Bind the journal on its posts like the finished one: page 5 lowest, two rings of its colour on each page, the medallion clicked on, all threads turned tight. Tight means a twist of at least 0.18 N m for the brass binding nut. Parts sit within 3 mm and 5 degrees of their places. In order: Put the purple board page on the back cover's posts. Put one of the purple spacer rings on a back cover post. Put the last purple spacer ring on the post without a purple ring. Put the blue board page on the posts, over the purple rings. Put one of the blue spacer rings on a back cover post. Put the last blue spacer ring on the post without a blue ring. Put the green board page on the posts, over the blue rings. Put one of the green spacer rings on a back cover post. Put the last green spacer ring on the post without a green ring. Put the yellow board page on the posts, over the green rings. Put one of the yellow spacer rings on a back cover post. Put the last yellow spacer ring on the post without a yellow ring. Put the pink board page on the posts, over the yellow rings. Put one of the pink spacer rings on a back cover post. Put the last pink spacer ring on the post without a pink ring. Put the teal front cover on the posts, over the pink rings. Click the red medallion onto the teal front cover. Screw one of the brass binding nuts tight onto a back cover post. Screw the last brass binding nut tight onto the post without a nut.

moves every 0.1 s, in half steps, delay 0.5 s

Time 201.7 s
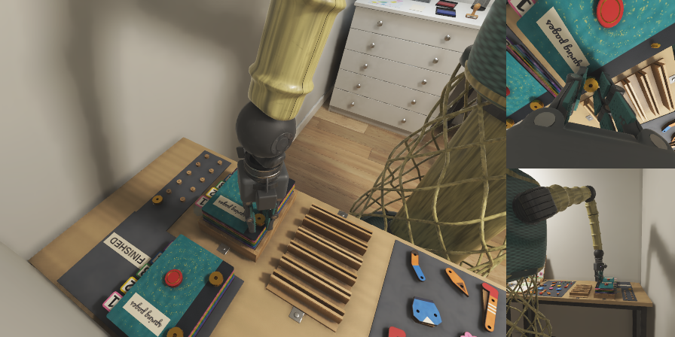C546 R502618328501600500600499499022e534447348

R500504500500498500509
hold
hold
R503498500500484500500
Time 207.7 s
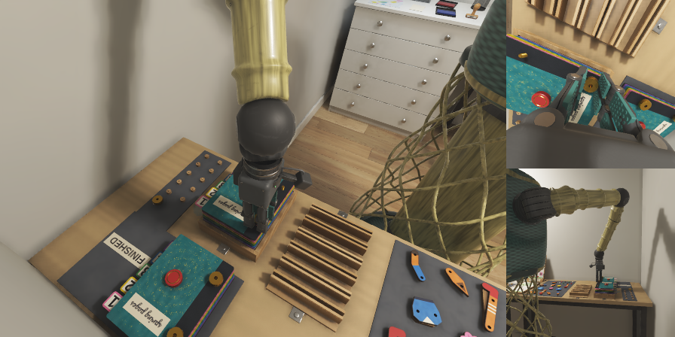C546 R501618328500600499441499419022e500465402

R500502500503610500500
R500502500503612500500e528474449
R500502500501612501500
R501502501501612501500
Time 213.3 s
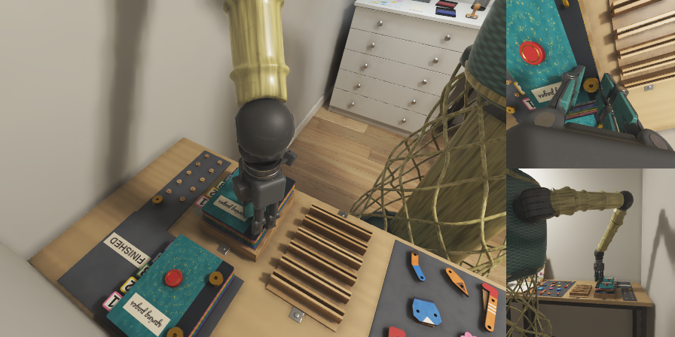C546 R501618328501600500559500419031e496473411

R500502503500478500500
hold
hold
R501500499500500500481
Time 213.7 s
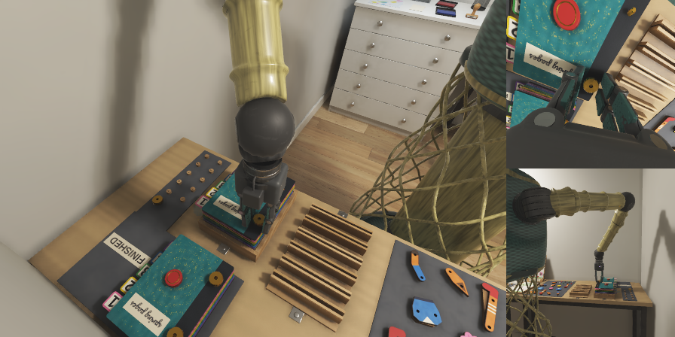C546 R501617328500600501598500479031e495476414

hold
hold
hold
R500500500500508500500
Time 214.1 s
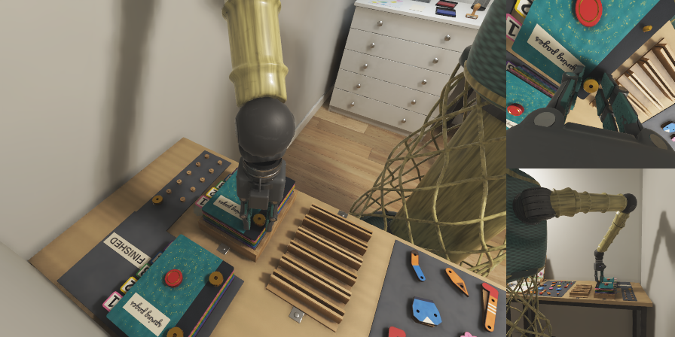C546 R501618328500600501599500489031e495478416

R500500500500544500500
R500500500500580500500e503490491
R500500500501598501500
R500500500503602500500
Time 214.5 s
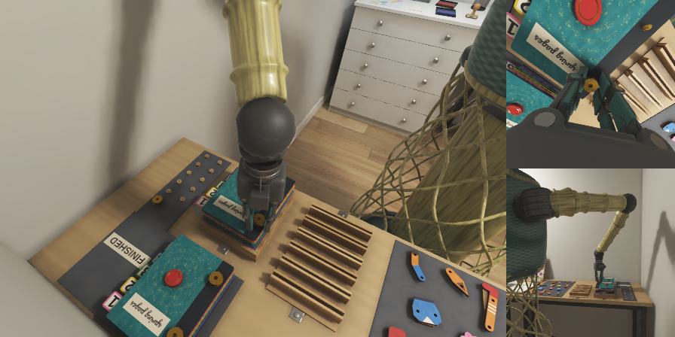C546 R501618328500600500599500489022e495478416

R500500500503602500500
R500500500501602501500e505482483
R500500500501602501500
R500502500503602500500e507482479
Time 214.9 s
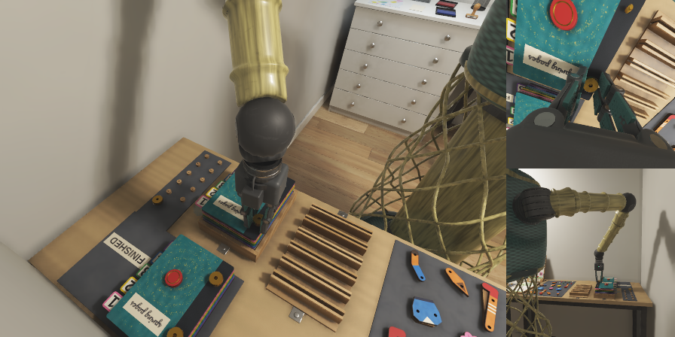C546 R501618328501600500582499443022e495475414

R501502499503600500500e507484479
R503502500504600501500e507486479
R503502500504602501500
R503502500503604500500e508484474
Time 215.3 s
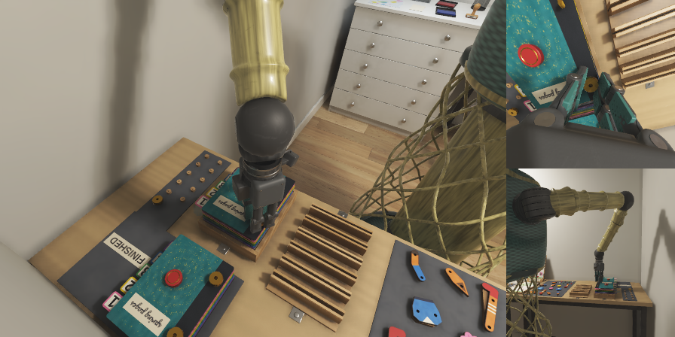C546 R501618328501600499520499402022e496472410

R503502500503606500500
R503502500503606500500e511482472
R503502500503606500500
R503502500501608499500e514482466
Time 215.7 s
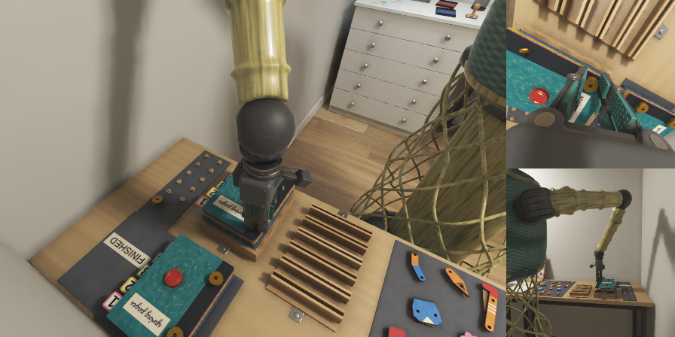C546 R501618328500600499448500415022e498468406

R503502500503608500500
R503504500503608500500e518480459
R503504500503610500500
R503504500503612500500
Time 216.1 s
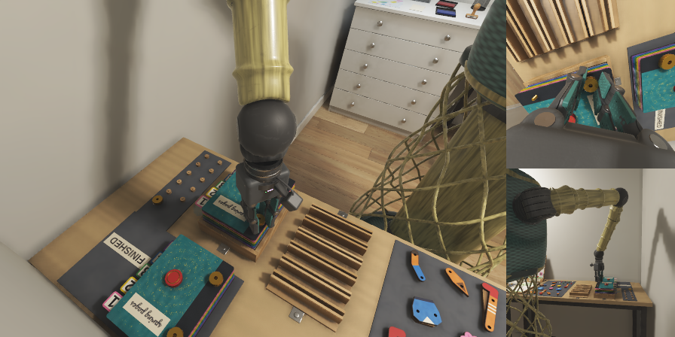C546 R501618328500600500403500477022e500463400

R503504500503612500500e528476446
R503504500503612500500
R503504500501612501500
R503504500503612500500e537480436
